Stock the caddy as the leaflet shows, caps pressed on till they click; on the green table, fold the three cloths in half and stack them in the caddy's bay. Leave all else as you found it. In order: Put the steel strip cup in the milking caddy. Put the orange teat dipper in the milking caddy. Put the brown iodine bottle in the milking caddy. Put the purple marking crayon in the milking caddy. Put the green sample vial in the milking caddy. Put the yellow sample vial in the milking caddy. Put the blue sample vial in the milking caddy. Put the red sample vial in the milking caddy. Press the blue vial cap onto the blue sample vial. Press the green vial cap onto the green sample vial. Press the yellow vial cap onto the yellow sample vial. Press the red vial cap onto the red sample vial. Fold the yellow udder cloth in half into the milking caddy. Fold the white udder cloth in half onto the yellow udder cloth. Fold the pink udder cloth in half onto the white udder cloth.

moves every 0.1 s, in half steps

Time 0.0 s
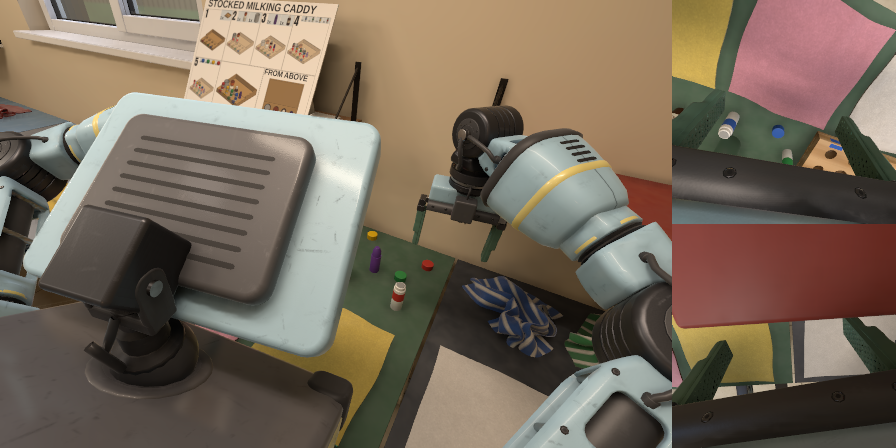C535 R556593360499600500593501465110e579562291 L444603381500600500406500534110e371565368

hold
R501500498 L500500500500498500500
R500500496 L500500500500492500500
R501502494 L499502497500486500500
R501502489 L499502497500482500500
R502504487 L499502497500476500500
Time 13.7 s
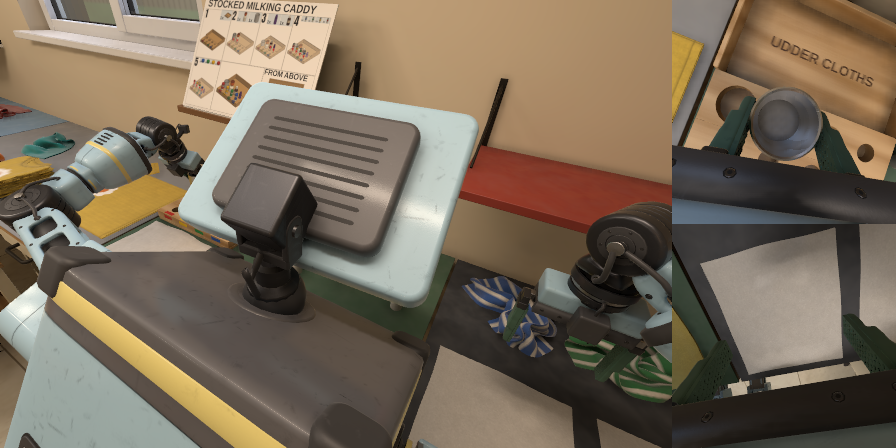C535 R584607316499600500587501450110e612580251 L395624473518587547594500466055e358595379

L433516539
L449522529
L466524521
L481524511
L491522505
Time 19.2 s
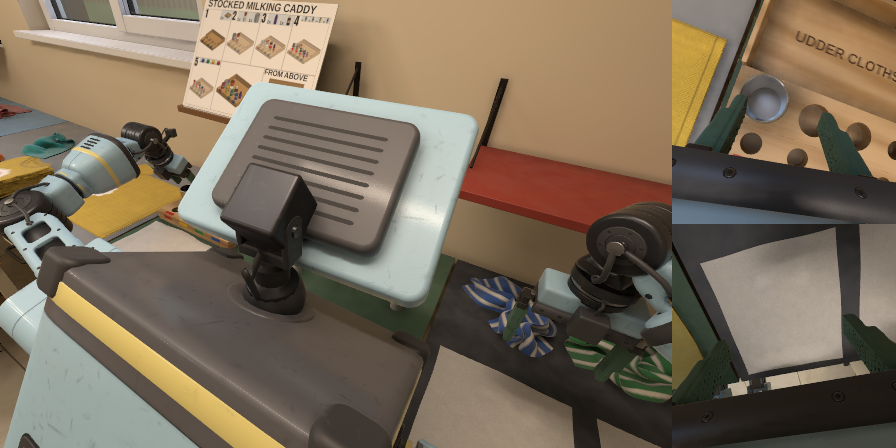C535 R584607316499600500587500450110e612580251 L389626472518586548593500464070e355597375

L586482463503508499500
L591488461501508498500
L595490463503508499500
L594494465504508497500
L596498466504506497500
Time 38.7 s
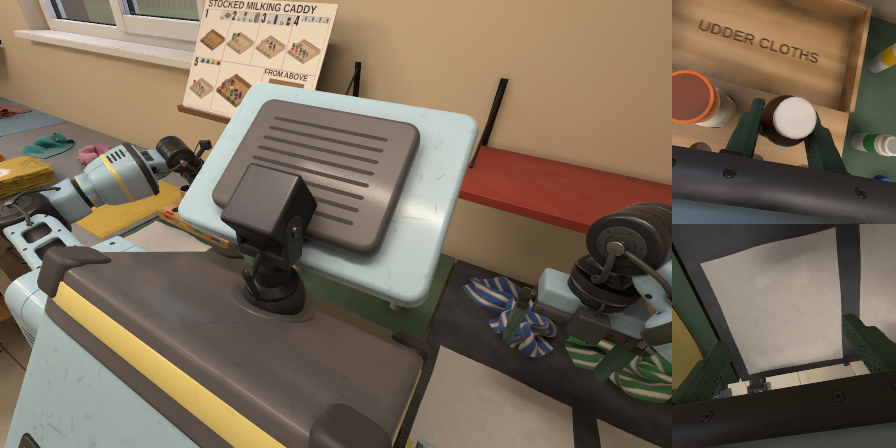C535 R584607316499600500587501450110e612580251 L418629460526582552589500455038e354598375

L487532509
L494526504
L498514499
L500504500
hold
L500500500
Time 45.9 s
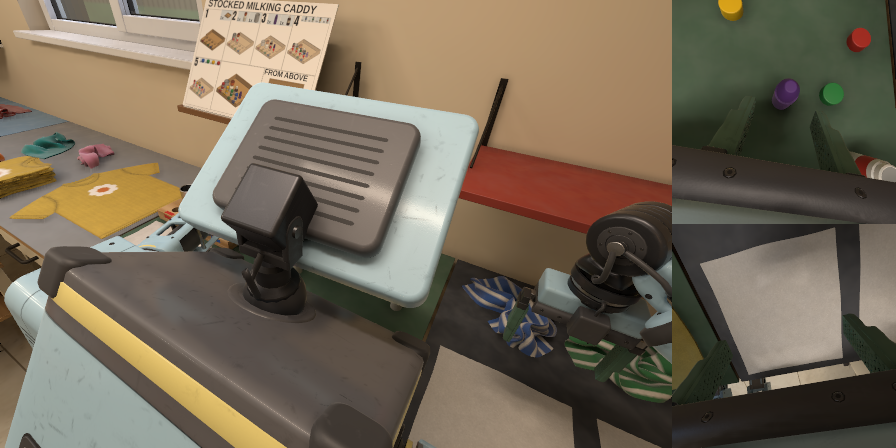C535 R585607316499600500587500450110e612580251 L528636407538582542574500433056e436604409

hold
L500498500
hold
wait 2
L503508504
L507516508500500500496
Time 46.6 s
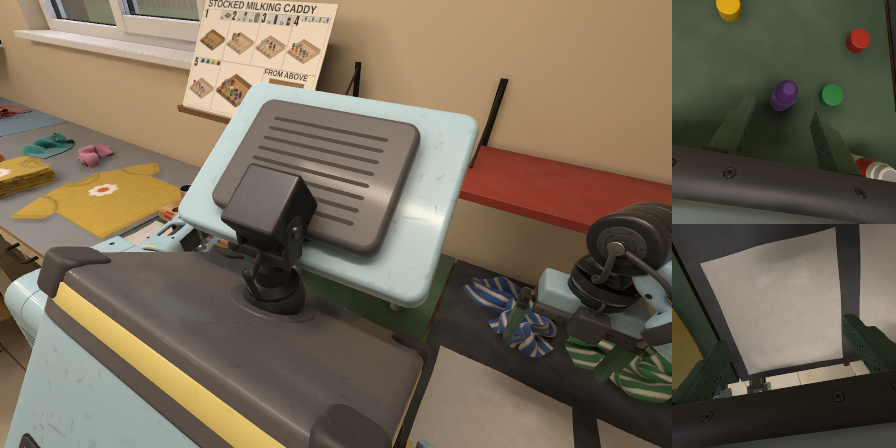C535 R584607316499600500587500450110e612580251 L529637408538582542574500433054e436605409

L514524513
L516528518
L516532518e505508498
L516532518500500500496
L513524515
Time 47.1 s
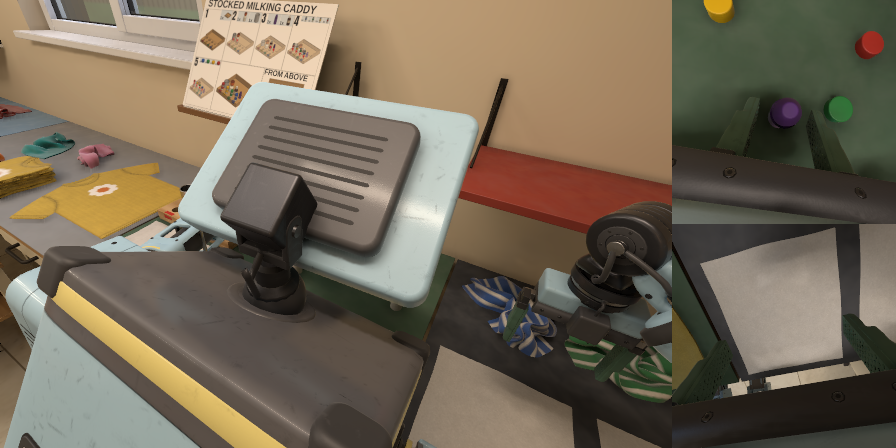C535 R584607316499600500587500450110e612580251 L533645412538582542574500433048e438607408

L508518511
L505508504
L502502501
hold
hold
L500500500500500500460
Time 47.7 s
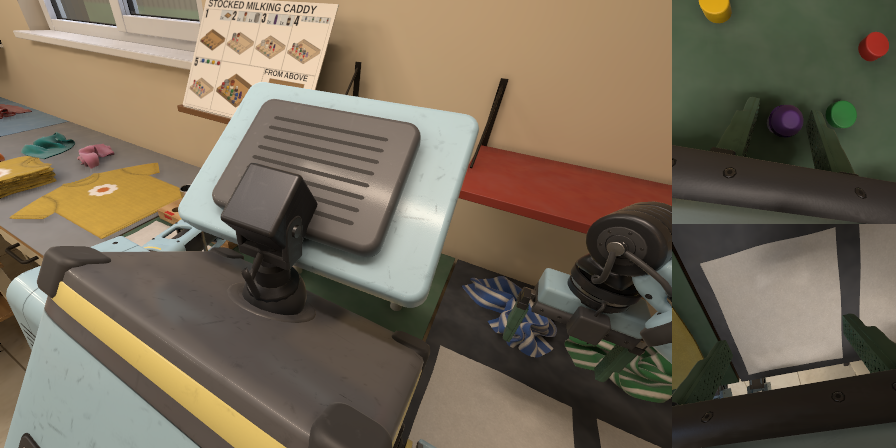C535 R584607316499600500587500450110e612580251 L534646413538582542574500433047e438609408

L500500500500500500460
L500500500500500500460
hold
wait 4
L498490499
L496476498
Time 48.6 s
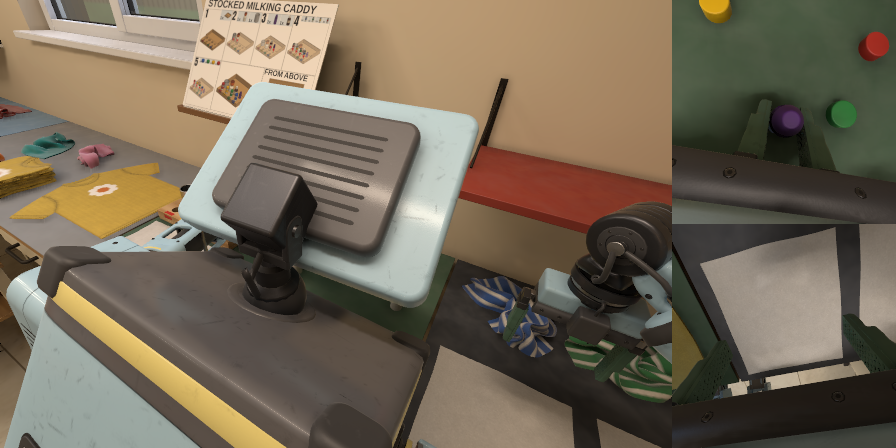C535 R584607316499600500587500450110e612580251 L534646413538582542574500433026e438608408

L494460499
L488452501
L471450506500498500500
L451452514500496500500
L432458521500494500500
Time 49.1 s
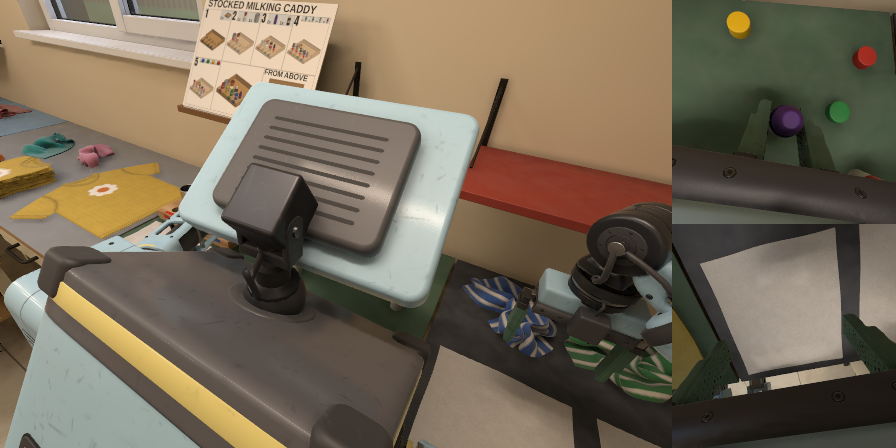C535 R585607316499600500587501450110e612580251 L527634414538582543575500434026e433603409

L420462524500494500500
L413464525500492500500e417480503
L412466527499492502500
L414470528499494502500
L415478530500494500500
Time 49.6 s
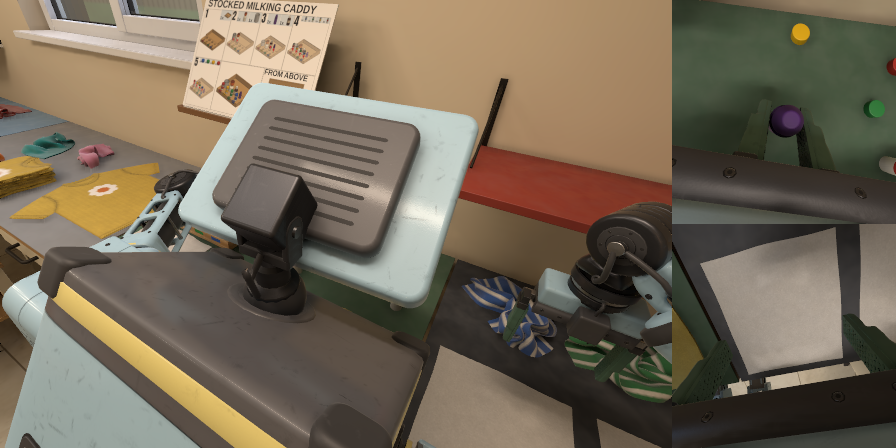C535 R584607316499600500587501450110e612580251 L504624421535582545579500439026e412599409

L413488534500494500500
L411496538500494500500
L410500540500494500500e412498471
L411500538
L411498538500496500500
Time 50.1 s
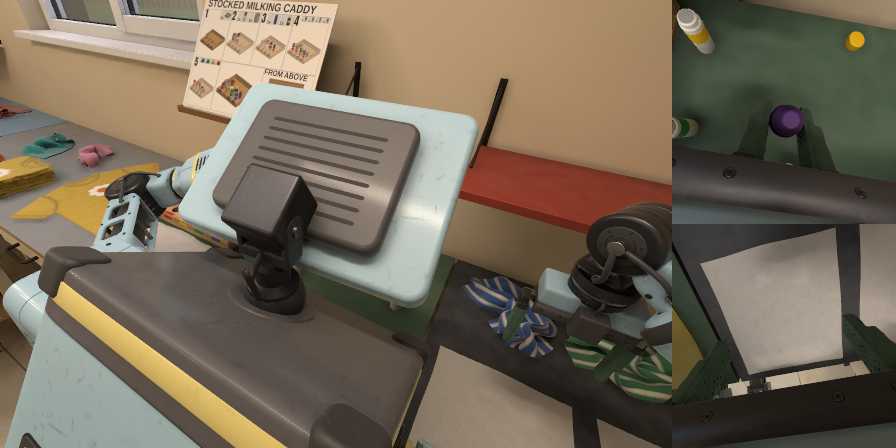C535 R584607316499600500587501450110e612580251 L483623430533582547582499443026e388599403

L411500538499494502500
L410500540501494503500
L411500538502494501500
L410498537500494500500
L410498537500494500500
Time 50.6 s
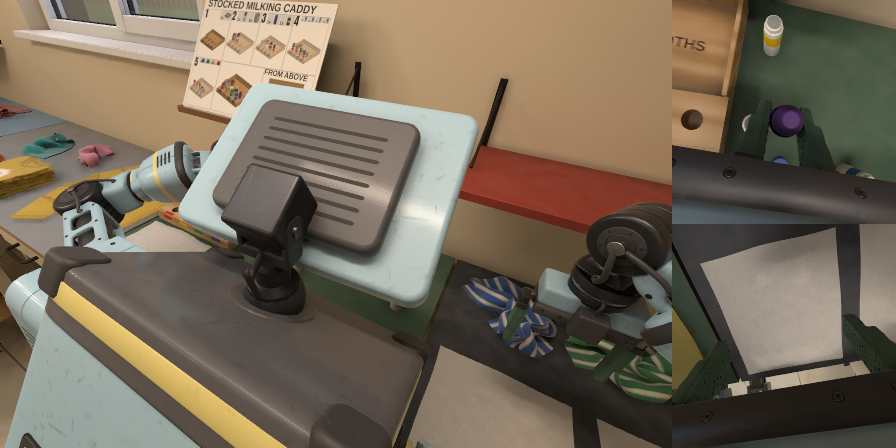C535 R584607316499600500587501450110e612580251 L456622441530582548585500447026e370599391

L410502540500496500500
L413504539500496500500
L421514536500496500500
L434526531
L457538520
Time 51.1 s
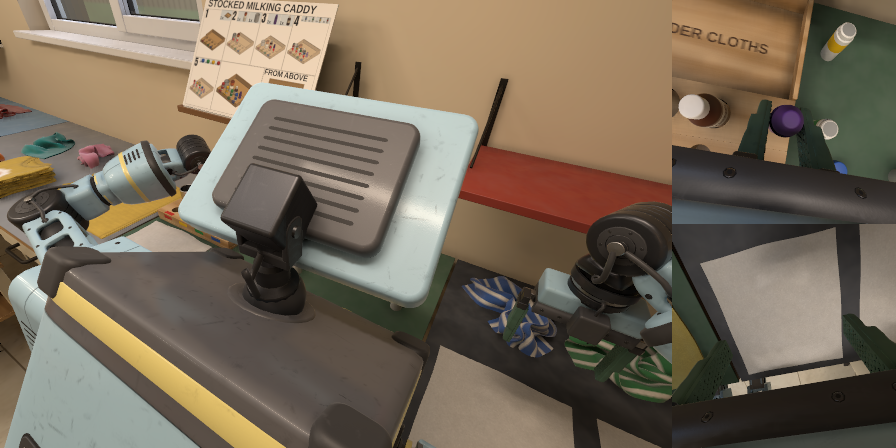C535 R584607316499600500587501450110e612580251 L434625451529582549587500450025e358599380

L479542512
L493536506
L497528501
L500516500
hold
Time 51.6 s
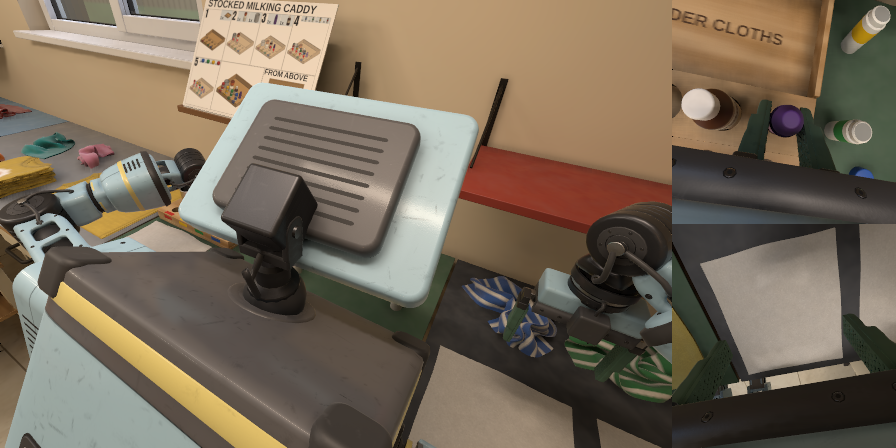C535 R584607316499600500587500450110e612580251 L431634453529582549587500450025e357599377

hold
hold
L500502500
L500506500
L498508499
L500510500
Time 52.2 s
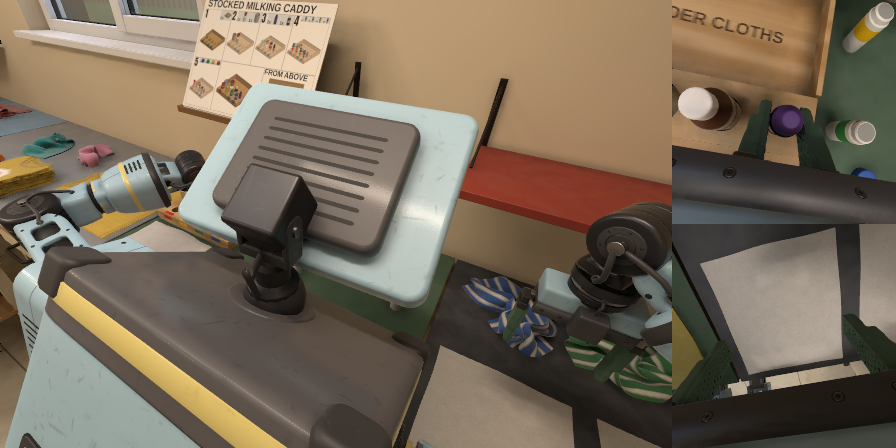C535 R584607316499600500587500450110e612580251 L431635453528582549587500450025e356599377

L500510500
L500512500
L500512500
L500512500
L500510500
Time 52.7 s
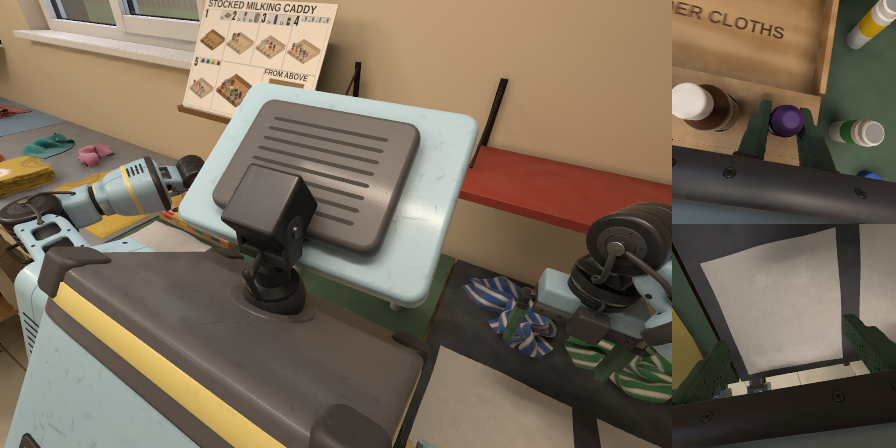C535 R584607316499600500587500450110e612580251 L431638453529582549587500450025e356599377

L500510500
L500512500
L500512500
L500512500
L500510500
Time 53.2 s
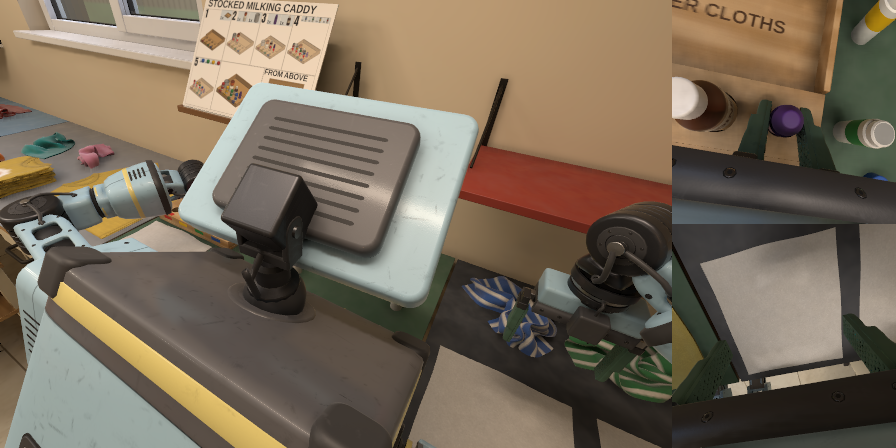C535 R584607316499600500587500450110e612580251 L431642453528582549587500450025e356600377

L500510500
L500512500
L500512500
L500510500
L500500500
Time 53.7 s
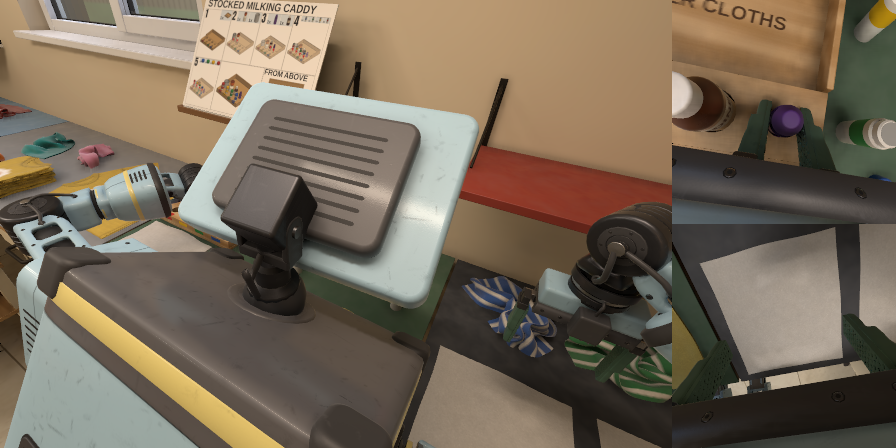C535 R585607316499600500587501450110e612580251 L431643453529582550587500450025e356600377

hold
hold
hold
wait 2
L500500500500500500516
hold
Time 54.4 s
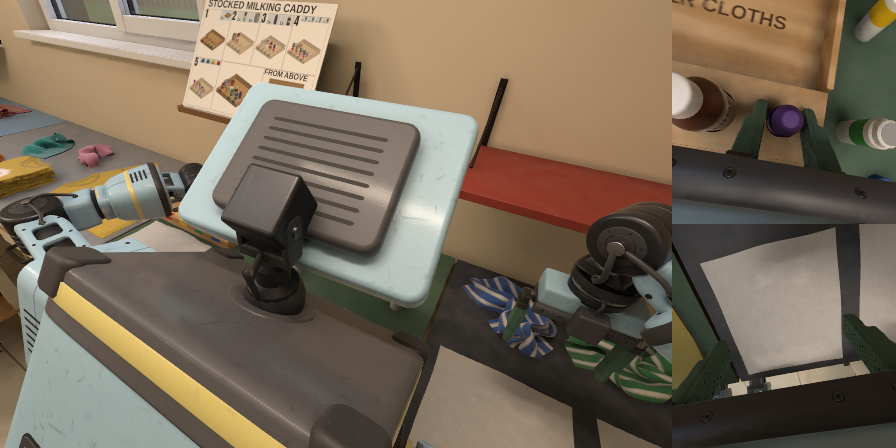C535 R584607316499600500587500450110e612580251 L431643453528582549587500450039e356600377

hold
hold
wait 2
L496492494
L493482488
L489470481
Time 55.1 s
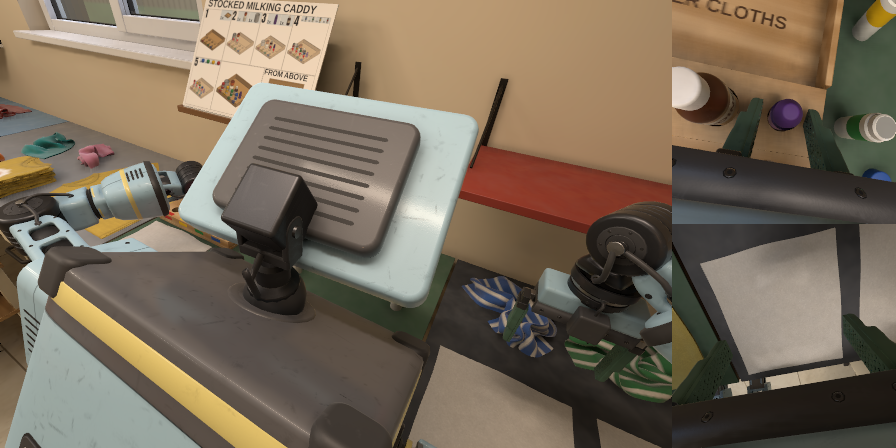C535 R584607316499600500587500450110e612580251 L430641451528582549587500450041e355599376

L487460476
L485450471
L489448466500500500503
L515466463496500503500
L548488463491500505500
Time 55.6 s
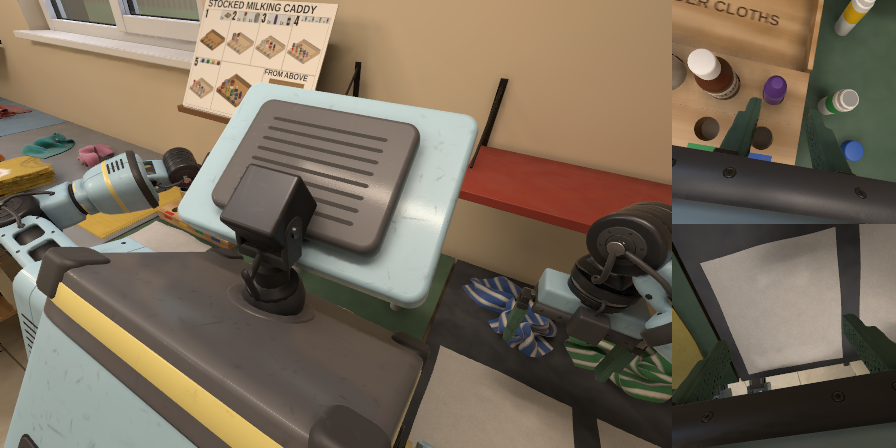C535 R584606316499600500587500450110e612580251 L431630442528583548587500450044e353597372

L566500467491500505500
L566506472491500505500
L557514478
L545520488497500501500
L533522496
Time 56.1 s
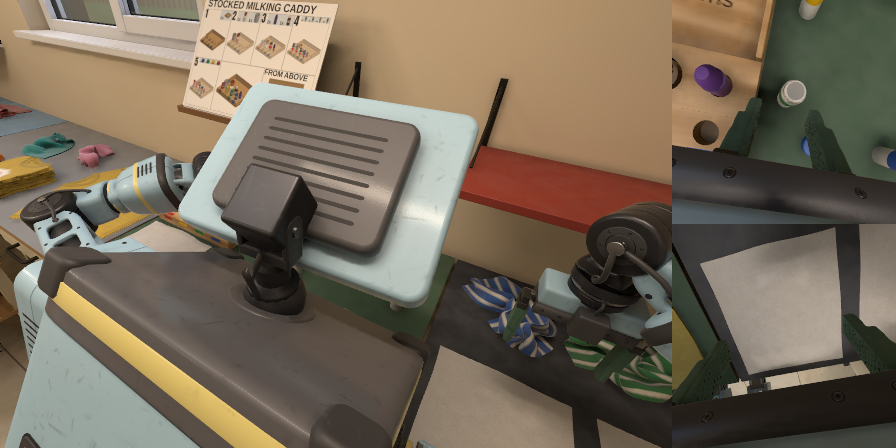C535 R584607316499600500587500450110e612580251 L446633436525586544587500450044e362601383

L522518500
L511512501
hold
hold
hold
L503506504
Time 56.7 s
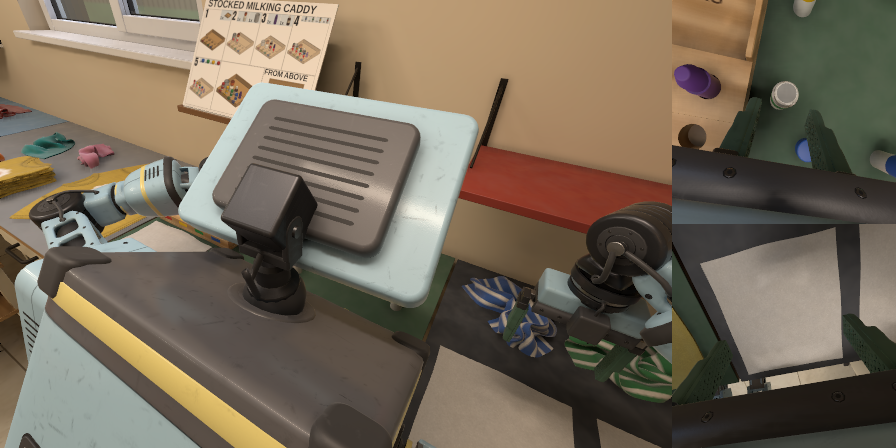C535 R584607316499600500587500450110e612580251 L448635437525586544587500450044e364602385

L505514509
L507524514
L509530518
L509534518
L509532518e511502510
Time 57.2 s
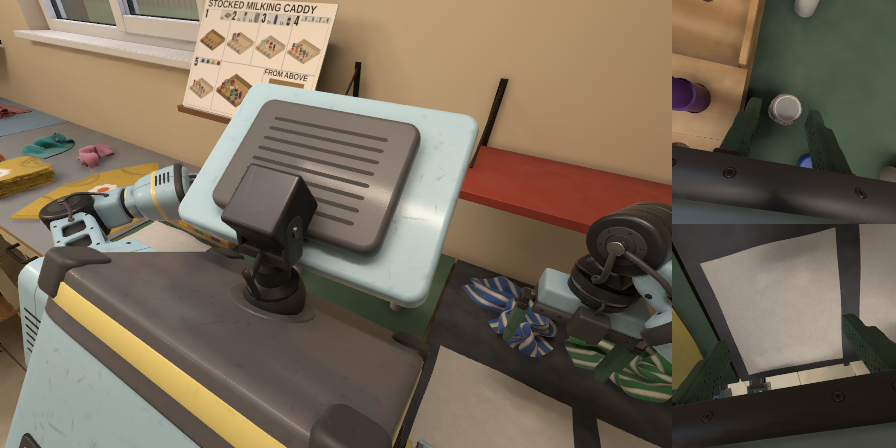C535 R584607316499600500587500450110e612580251 L450642441525586543587500450044e366604387

L508526515
L506516510
L502510505
hold
hold
hold
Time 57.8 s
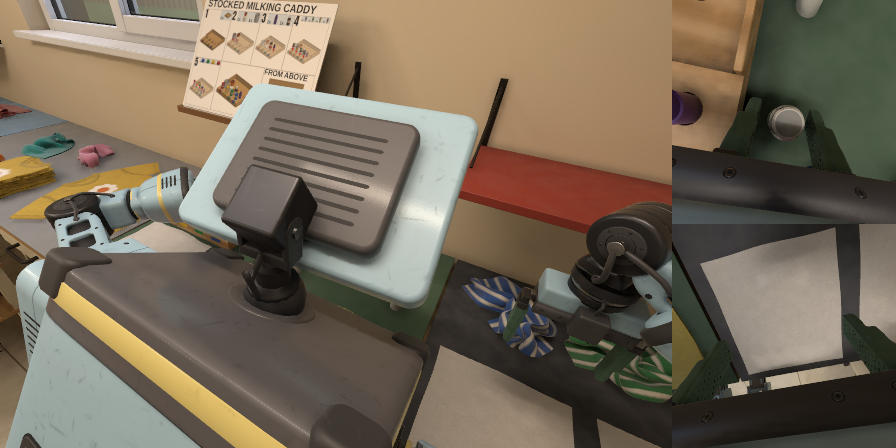C535 R584607316499600500587500450110e612580251 L451646443525586544587500450044e367605388

L500500500500500500460
L500500500500500500460
L500500500500500500465
hold
hold
hold
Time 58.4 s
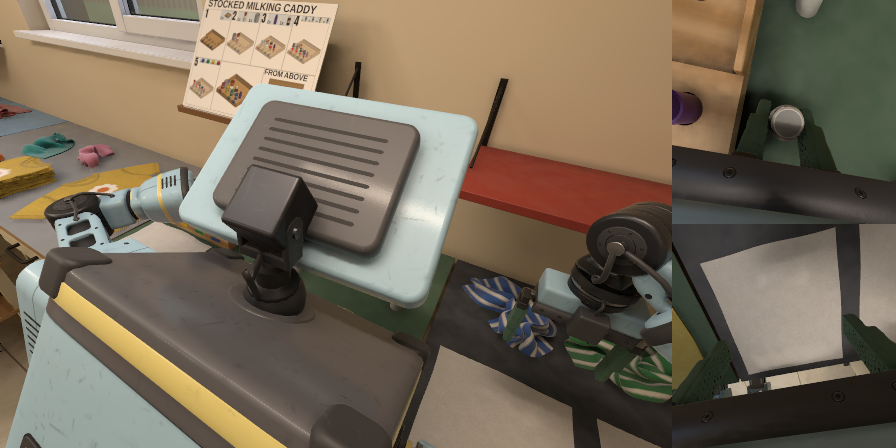C535 R584607316499600500587500450110e612580251 L451646443525586544587500450027e367605388

L499488497
L499476497
L495464496
L492458489
L475456477
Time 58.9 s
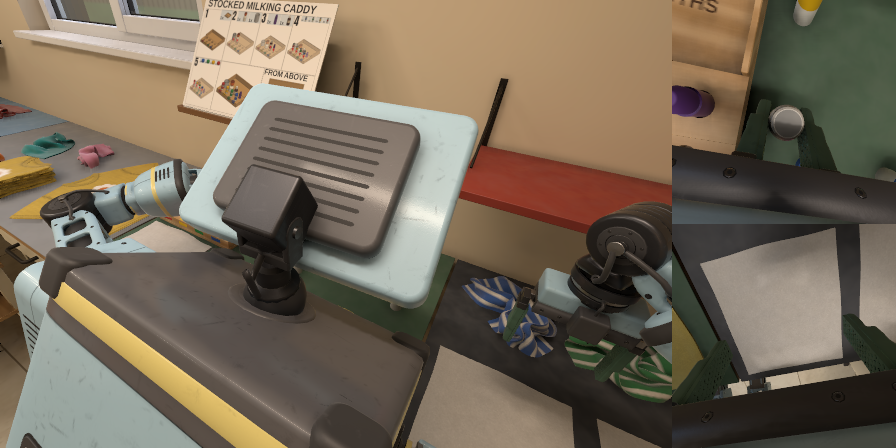C535 R585607316499600500587500450110e612580251 L449637441525586544587500450027e366603388

L460460463
L447464457
L438468462
L432480490499498502500
L425494522499496502500
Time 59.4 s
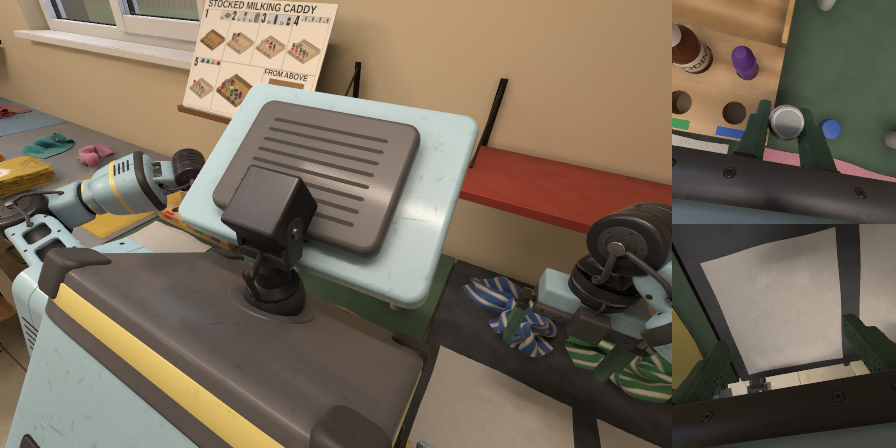C535 R584607316499600500587501450110e612580251 L434630434524586544587500451027e355598375

L421502540498494499500
L420502544500494500500
L423502541502494501500
L431502538
L443506533500496500500
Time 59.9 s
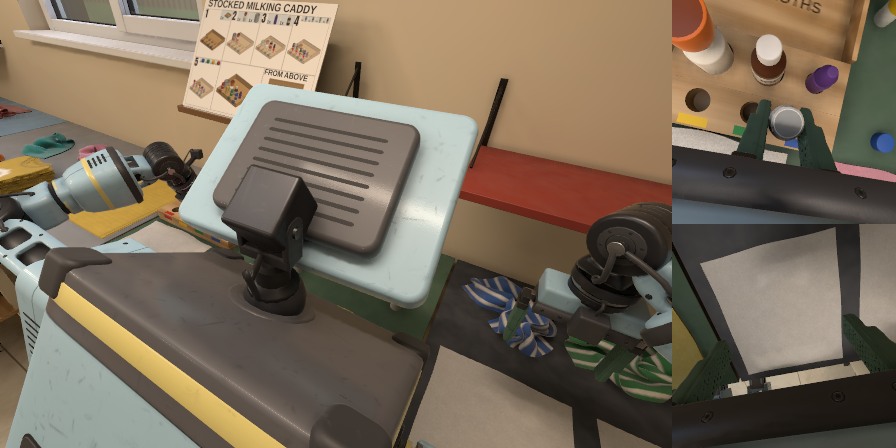C535 R584607316499600500587501450110e612580251 L413630445523586545589500455027e349595365

L455510525
L467514518
L479516512
hold
hold
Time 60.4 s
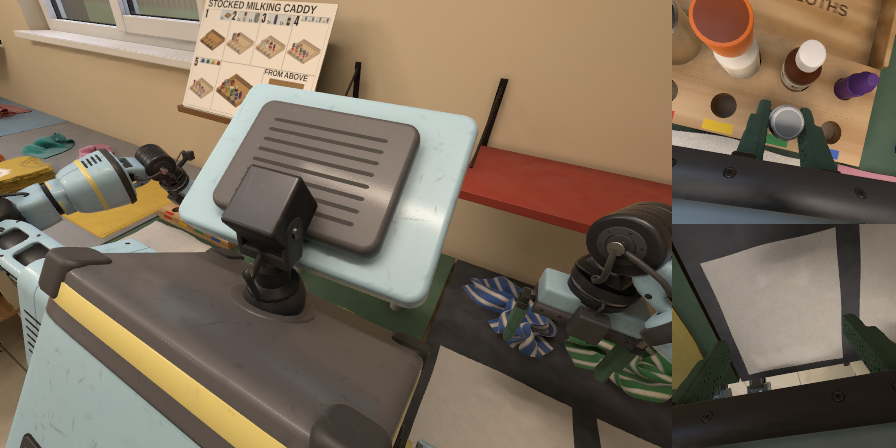C535 R584607316499600500587500450110e612580251 L407633448522586545590500456027e348594363

hold
L500500500
hold
L500502500
L500506500
L500510500
L500510500
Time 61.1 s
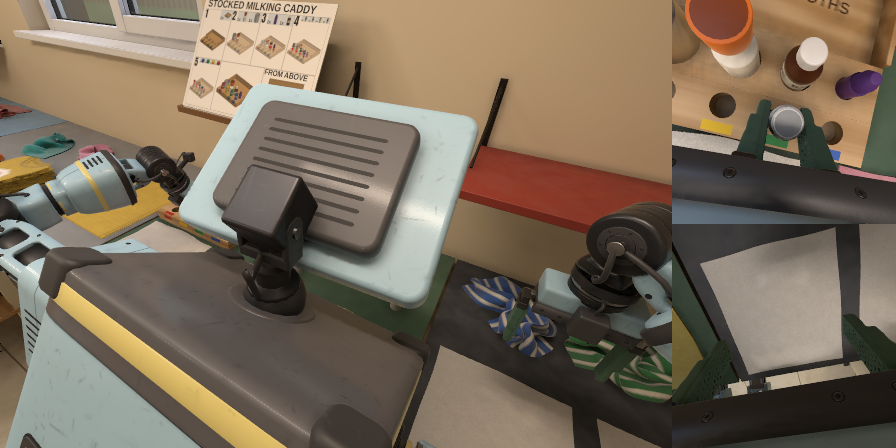C535 R584607316499600500587500450110e612580251 L407634448522586545590500456027e348594363

L500510500
L500512500
L500512500
L500512500
L500512500
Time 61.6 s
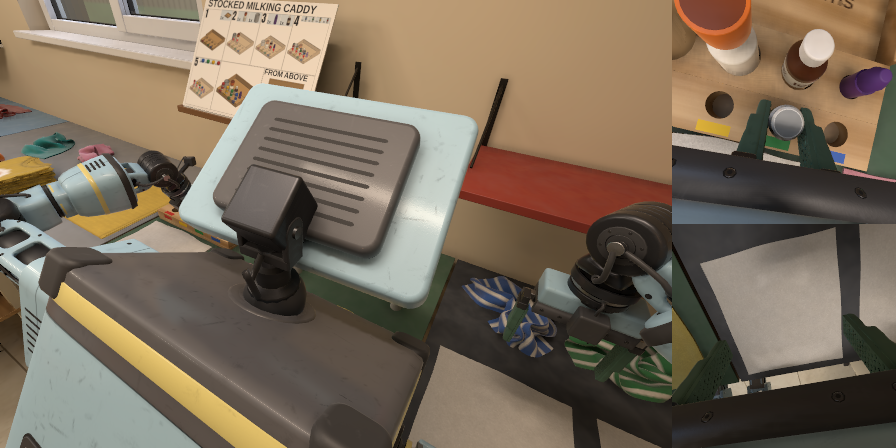C535 R584607316499600500587500450110e612580251 L407638448522586545590500456027e348594363

L500512500
L500510500
L500510500
L500512500
L500512500
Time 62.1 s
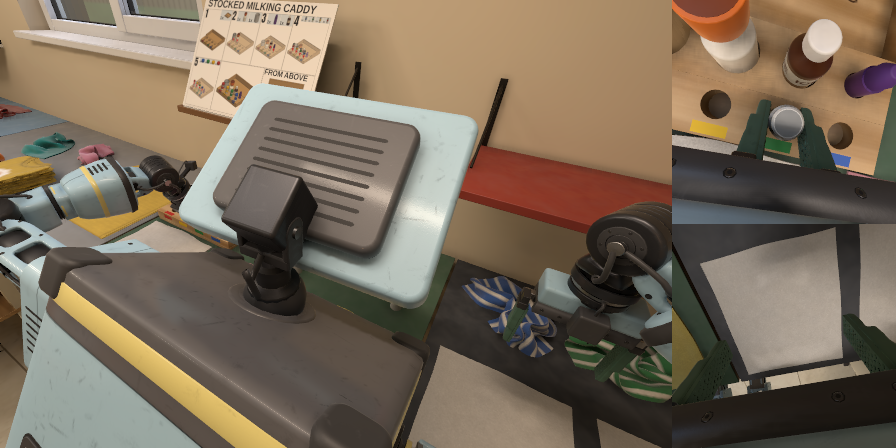C535 R584607316499600500587500450110e612580251 L407641449522586545590500456027e348594363

L500512500
L500512500
L500510500
L500510500
L500512500
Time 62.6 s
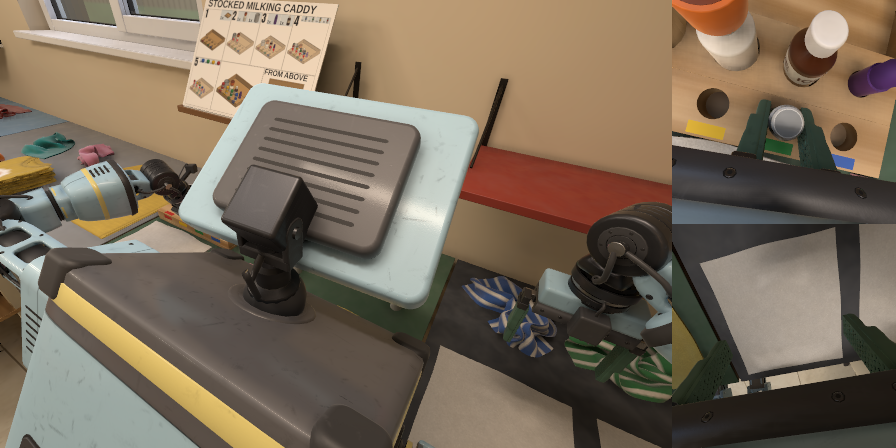C535 R585607316499600500587501450110e612580251 L407643448522586546590500456027e348594363

L500500500
hold
hold
hold
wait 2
L500500500500500500516
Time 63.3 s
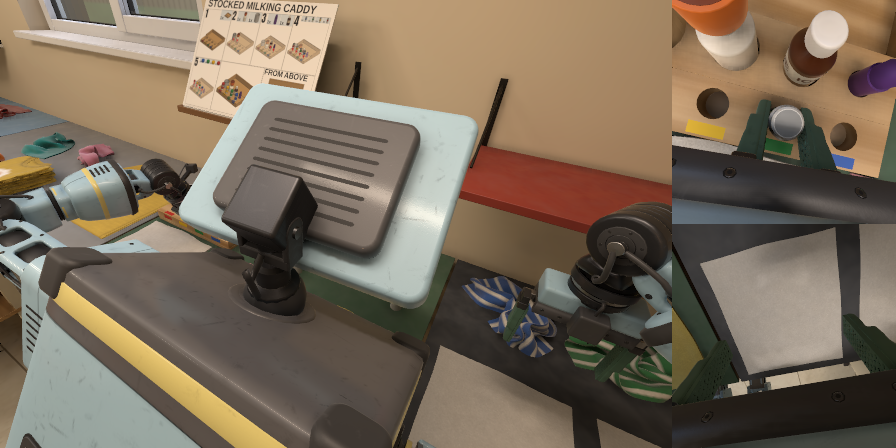C535 R584607316499600500587500450110e612580251 L407643448522586545590500456027e348594363

hold
hold
hold
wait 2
L498490495
L494478488
